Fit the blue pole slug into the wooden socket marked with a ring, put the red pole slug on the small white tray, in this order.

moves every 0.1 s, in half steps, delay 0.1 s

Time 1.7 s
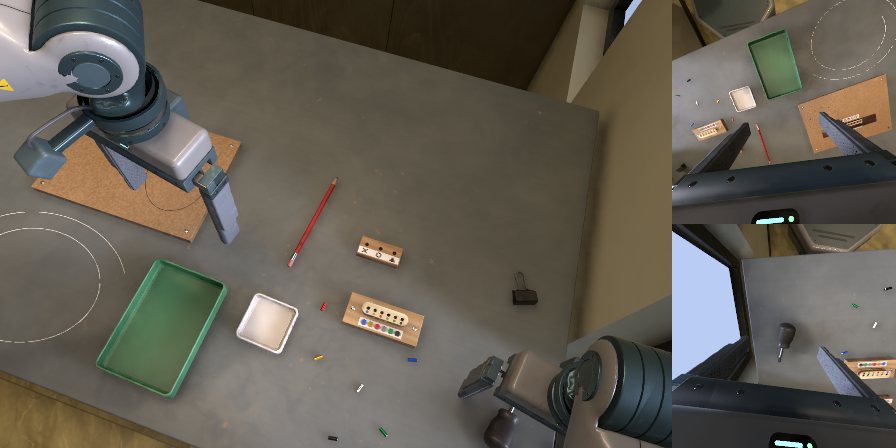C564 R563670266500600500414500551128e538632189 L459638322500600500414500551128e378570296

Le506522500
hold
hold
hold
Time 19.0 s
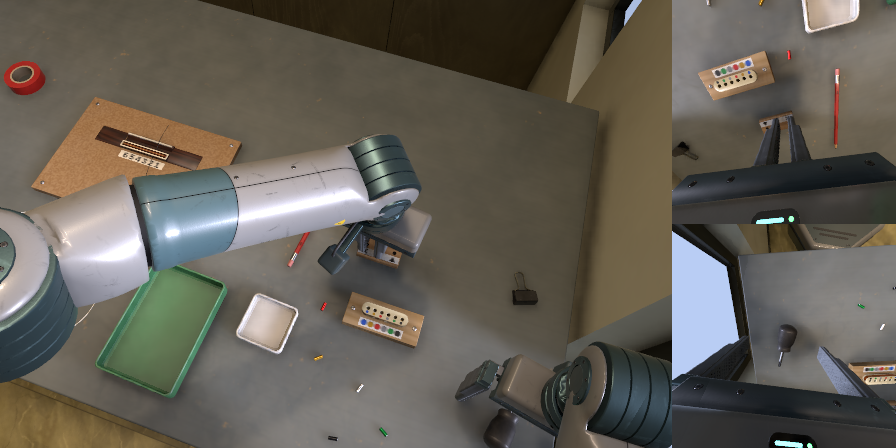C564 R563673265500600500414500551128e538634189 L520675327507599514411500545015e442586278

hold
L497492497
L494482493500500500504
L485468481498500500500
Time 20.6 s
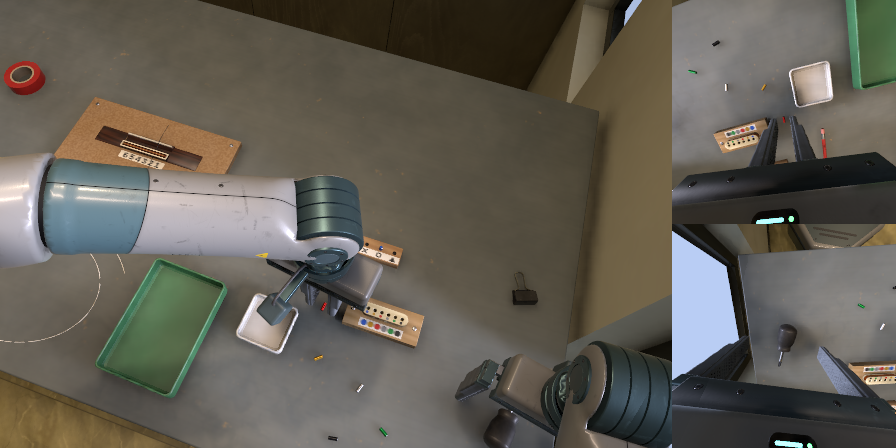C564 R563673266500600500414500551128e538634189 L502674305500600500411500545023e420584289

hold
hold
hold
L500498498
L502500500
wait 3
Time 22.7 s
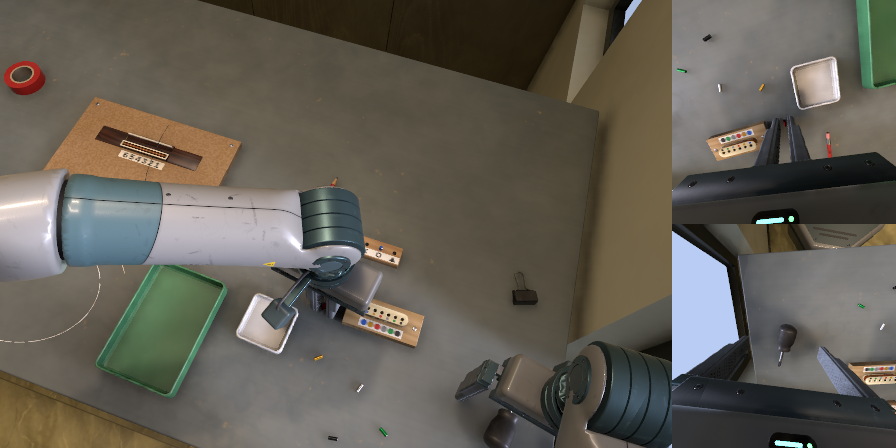C564 R563673265500600500414500551128e538634189 L503680305500600500411500546014e422588287

hold
hold
L500498498
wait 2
L500486498500500500505
L497474497
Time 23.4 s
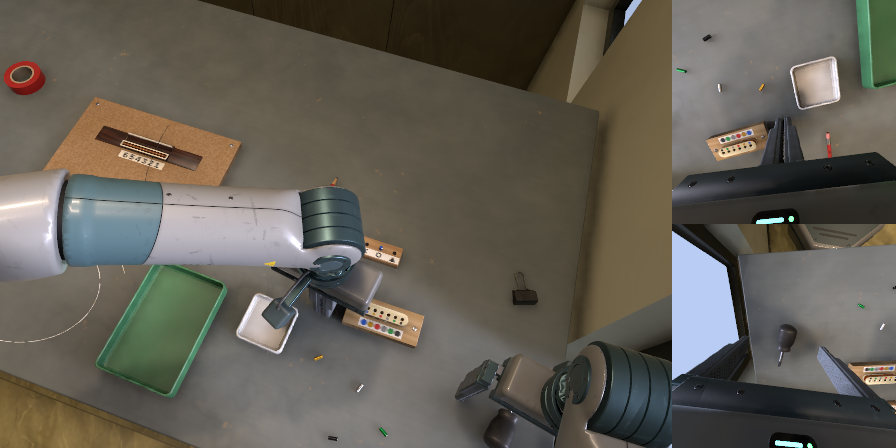C564 R563673266500600500414500551128e538634189 L503680305500600500411500546004e422588287

L484456496
L467446490
L433446480
L404456470
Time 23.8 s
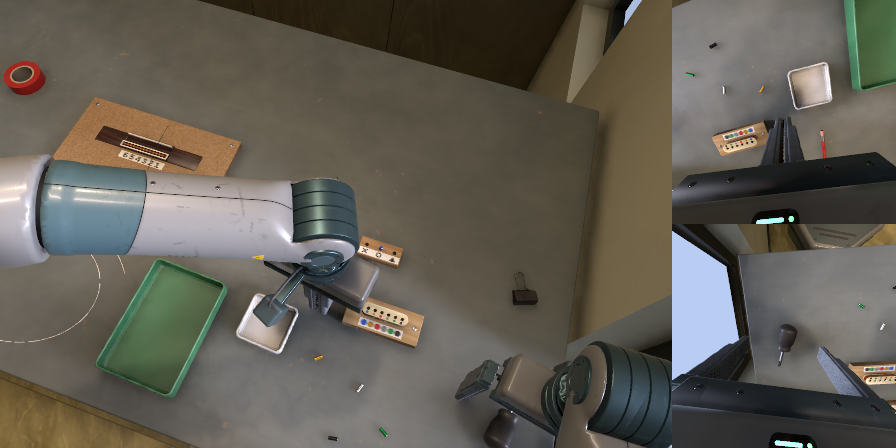C564 R563673265500600500414500551128e538634189 L500674304500600501411500546004e419585289

L397478468
L408500471
L437516479
L466522488
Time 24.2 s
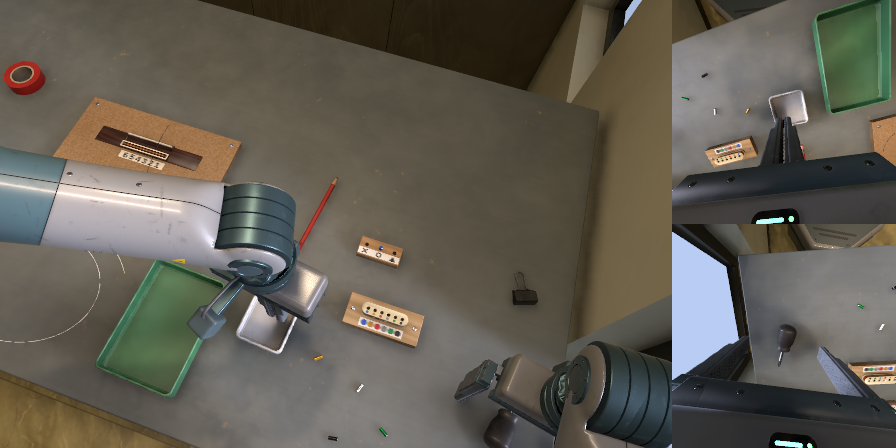C564 R563673265500600500414500551128e538634189 L484671300501600500411501546004e401582294

L486516493
hold
hold
hold
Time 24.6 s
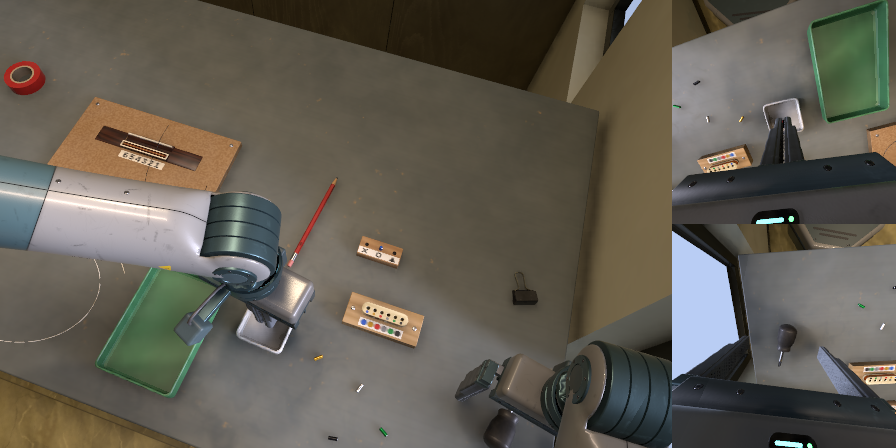C564 R563673266500600500414500551128e538634189 L483673299500600500411500546004e400583294

L495506495
L494514491
L493520489
L494524491
L497522495
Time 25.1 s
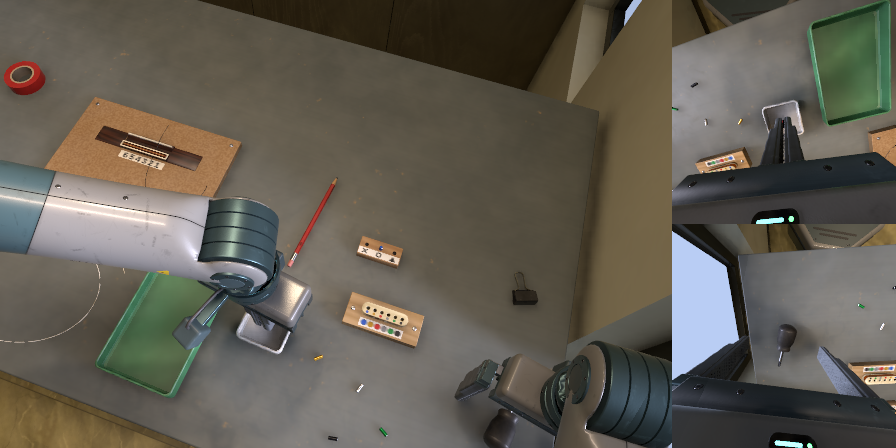C564 R563673266500600500414500551128e538634189 L482675298500600500411500546004e400584294

L497518497
L500510498
L500506498
hold
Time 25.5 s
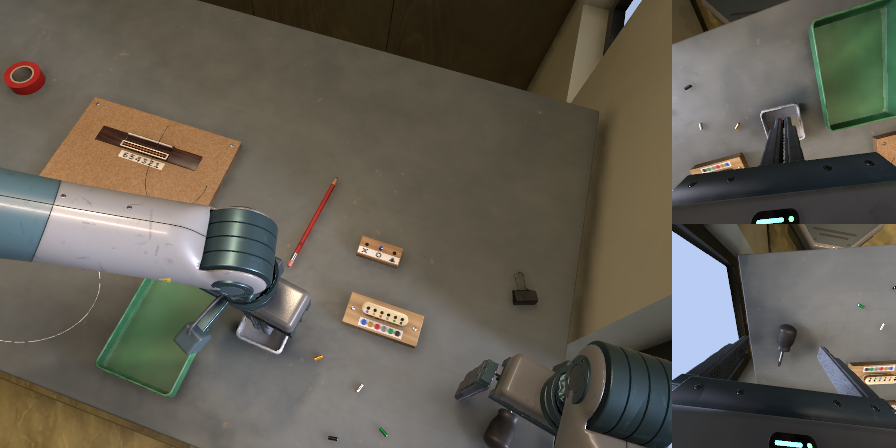C564 R563673266500600500414500551128e538634189 L481678298500600500411500546004e400586293

hold
hold
L500498498500500500510
L500498498500500500509
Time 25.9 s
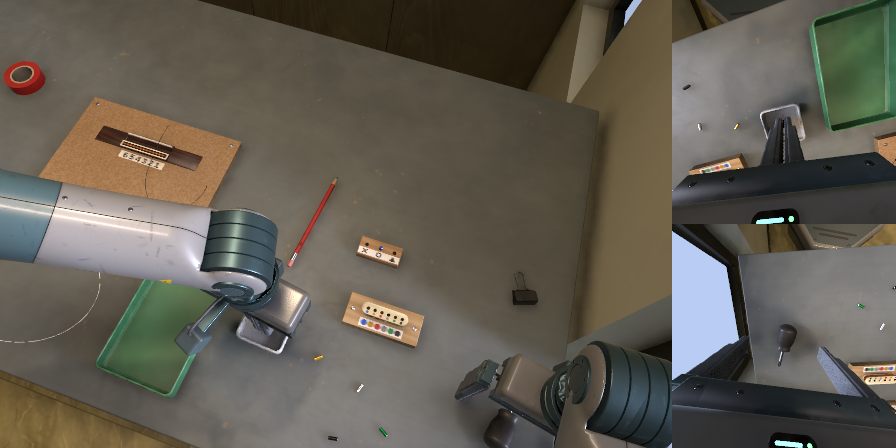C564 R563673266500600500414500551128e538634189 L482679298500600500411500546004e400586293

hold
hold
L500496498
L500490498
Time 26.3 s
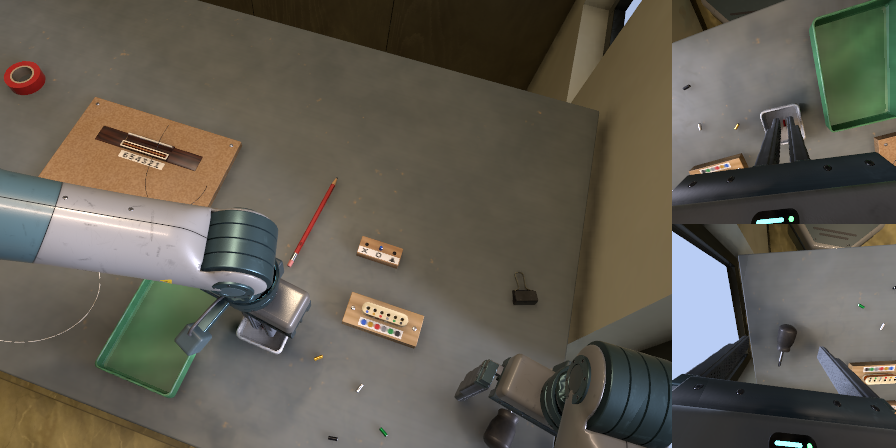C564 R563673266500600500414500551128e538634189 L482679298500600500411500546013e400586293

L500480498500500500504
L497462497
L494446491500500500509
L485424483
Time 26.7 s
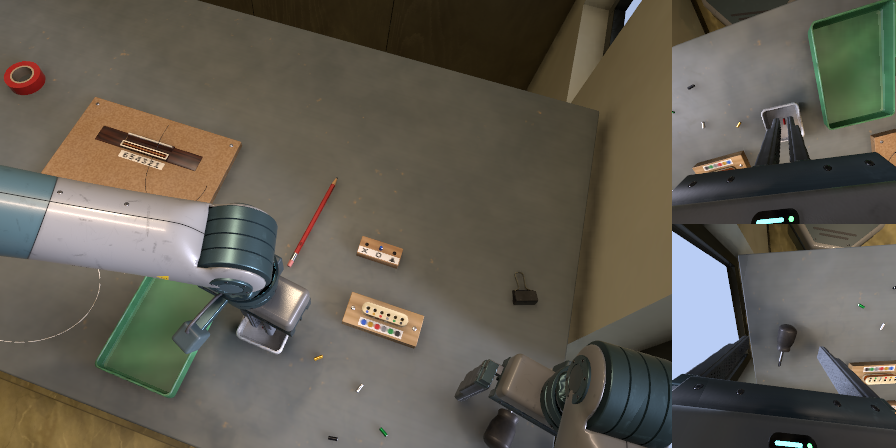C564 R563673266500600500414500551128e538634189 L482675298500600500411500546013e400585293

L477408473500500500510
L469398465
L465398459500500500536
L468412463
